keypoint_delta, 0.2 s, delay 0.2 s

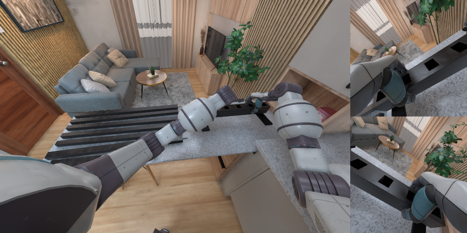R 536 562 617, 0 100 0, -10 0 99, 50, tips 22 25 153, 30 95 155, 6 96 155. L 254 564 586, 1 100 0, 12 0 -99, 49, tips 21 -25 153, 29 -95 155, 7 -95 155. Base. Head 20 46. Camera 1514, 0 72 69, 100 0 0

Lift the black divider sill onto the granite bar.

R508527495500500514501500484t504539488i500474494m500486496 L509527488499500515500500485t502461488i500526494m500514496 B500500500
